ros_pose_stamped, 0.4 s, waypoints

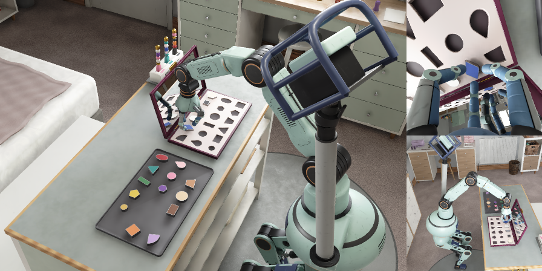R 525 -129 48, 1 0 -100, 87 50 1, 34, tips 0 -25 145, 22 12 146, -21 12 145. Base. Camera -97 1076 1272, 30 -66 -69, -90 -44 2
pose: {position: {x: 0.5248, y: -0.1289, z: 0.0477}, orientation: {x: 0.501, y: 0.865, z: 0.002, w: 0.005}}
gripper: {position: 0.0340}
thumb: {thumb_x: 0.0000, thumb_y: -0.0254, thumb_z: 0.1455}
index: {index_x: 0.0221, index_y: 0.0122, index_z: 0.1455}
middle: {middle_x: -0.0211, middle_y: 0.0123, middle_z: 0.1454}
base: {forward: 0.0000, left: 0.0000, turn_left: 0.000}

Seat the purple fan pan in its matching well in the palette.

pose: {position: {x: 0.4858, y: 0.0137, z: 0.0651}, orientation: {x: 0.609, y: 0.793, z: 0.004, w: 0.004}}
gripper: {position: 0.0375}
thumb: {thumb_x: 0.0000, thumb_y: -0.0271, thumb_z: 0.1466}
index: {index_x: 0.0231, index_y: 0.0132, index_z: 0.1465}
middle: {middle_x: -0.0230, middle_y: 0.0135, middle_z: 0.1464}
base: {forward: -0.0002, left: 0.0000, turn_left: 0.000}
